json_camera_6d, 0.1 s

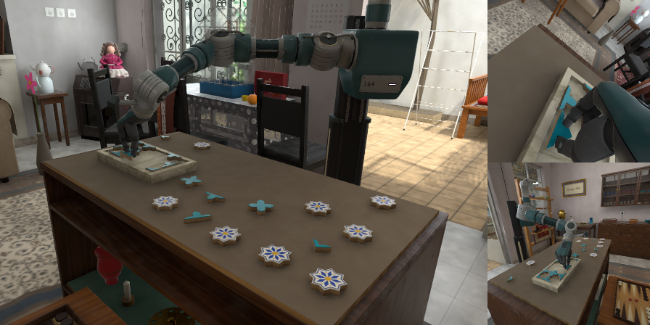R -335 -33 1095, -3 94 34, -74 -25 63, 7, tips 15 30 124, 16 58 125, 7 45 63, -10 42 56, -22 42 51. Base. Camera 1229, 3 -94 -33
{"arm": {"position": [-0.335, -0.033, 1.095], "rotation": [-0.677, 0.229, -0.700, -0.736, -0.247, 0.630], "gripper": 0.007, "thumb": [0.015, 0.030, 0.124], "index": [0.016, 0.058, 0.125], "middle": [0.007, 0.045, 0.063], "ring": [-0.010, 0.042, 0.056], "little": [-0.022, 0.042, 0.051]}, "base": [0.000, 0.000, 0.000]}

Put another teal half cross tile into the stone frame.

{"arm": {"position": [-0.335, -0.025, 1.098], "rotation": [-0.677, 0.228, -0.700, -0.736, -0.247, 0.631], "gripper": 0.000, "thumb": [0.016, 0.039, 0.121], "index": [0.018, 0.049, 0.122], "middle": [0.007, 0.045, 0.063], "ring": [-0.010, 0.042, 0.056], "little": [-0.021, 0.041, 0.052]}, "base": [0.000, 0.000, 0.000]}
